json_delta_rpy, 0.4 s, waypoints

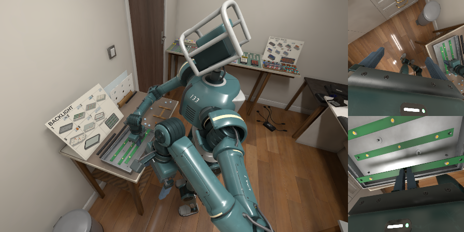R 392 -50 66, -1 0 -100, -50 -87 0, 7. L 303 331 385, 22 9 -97, 38 -92 0, 110. Base. Camera 297 562 884, -13 -71 -69, -99 13 5

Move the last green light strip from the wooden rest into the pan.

{"right": {"position": {"x": 0.8, "y": 5.9, "z": -14.0}, "rotation": {"roll": 0.4, "pitch": -0.1, "yaw": 0.1}, "grip": 0.07}, "left": {"position": {"x": -0.2, "y": 0.0, "z": -0.1}}}
